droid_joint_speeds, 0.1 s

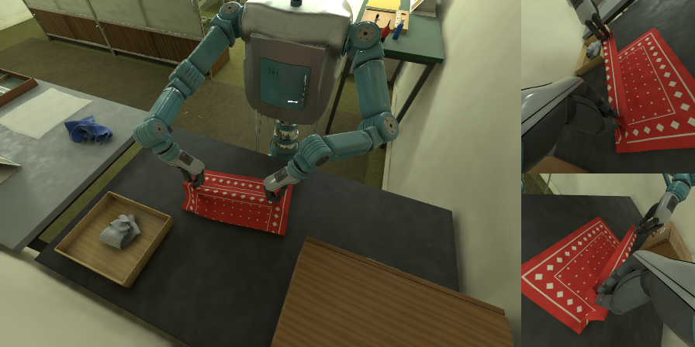R joints 76 13 -51 38 80 -85 -86, 610 -148 125, 12 -10 -99, -18 98 -12, 0, tips 15 34 124, 21 48 125, 5 49 125. L joints 58 30 -48 88 60 -71 -17, 562 134 125, 4 8 -100, -57 82 5, 0, tips 14 -39 125, 21 -52 126, 5 -44 124. Torso joints 322. Base. Camera 945 238 781, -55 -23 -80, -38 92 0

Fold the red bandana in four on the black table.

[-0.37, 0.30, -0.25, 1.01, -0.31, -0.11, 0.75, 1.00, 0.000, 0.000, 0.000, 0.000, 0.000, 0.000, 0.000, 0.000, 0.000, 0.04, -0.18, -0.29, -0.01, -0.11, -0.55, 0.37, 1.00, 0.000, 0.000, 0.000, 0.000, 0.000, 0.000, 0.000, 0.000, 0.000, 0.000, 0.000, 0.000, 0.00]
